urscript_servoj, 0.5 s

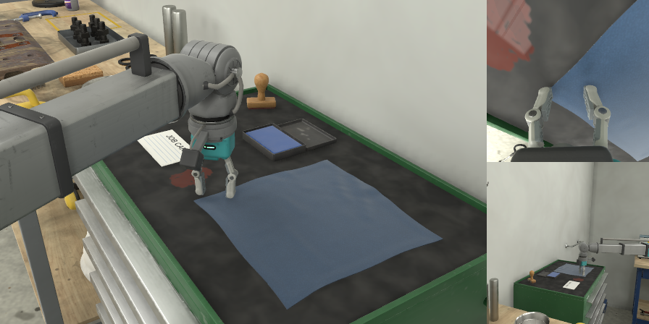R joints 64 156 156 0 -90 -21, 397 -712 21, 0 0 -100, -68 -73 0, 35. Torso joints 676. Camera -209 -405 448, 75 -44 -49, -51 -86 -1
servoj([1.1159, 0.156, 0.156, -0.0053, -1.5707, -0.3688])
rq_move(128)
set_torso([0.676])

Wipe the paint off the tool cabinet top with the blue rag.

set_torso([0.667])
